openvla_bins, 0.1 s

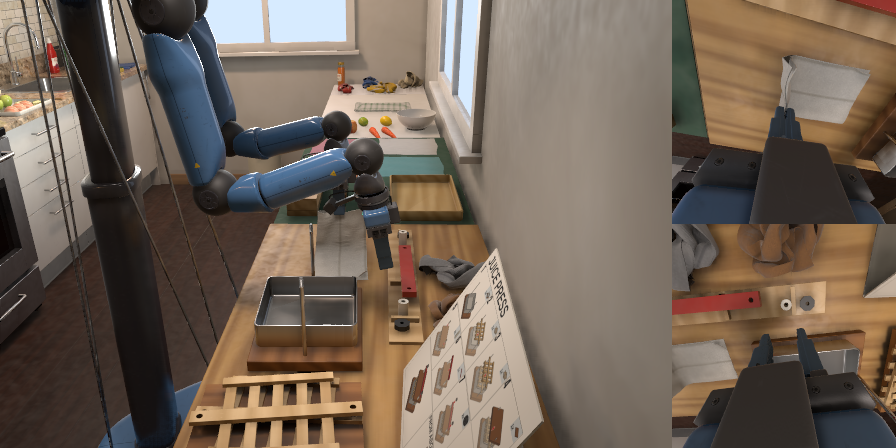R 101 71 1247, 21 90 39, 2 39 -92, 36. L 9 -38 1573, 3 91 40, -3 40 -91, 2. Base. Camera 709, -3 -92 -40

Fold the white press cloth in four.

129 129 123 128 130 128 98 127 131 119 132 128 127 1 128 128 128
